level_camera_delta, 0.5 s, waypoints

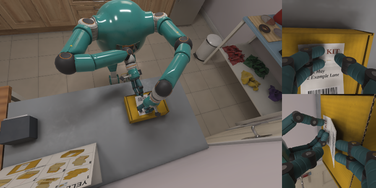R 100 682 310, 39 46 -80, -19 89 41, 17, tips 0 -17 146, 12 18 146, -12 16 146. L 124 705 221, -19 98 -12, -94 -21 -26, 14, tips 0 17 145, 12 -15 146, -12 -14 146. Base. Camera 798, 14 90 41, 99 -15 0

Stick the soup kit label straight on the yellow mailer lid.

R498498509500500500501t500500500i500499501m500500500 L499511500501500500511t500500500i500491504m500488504 B500500500
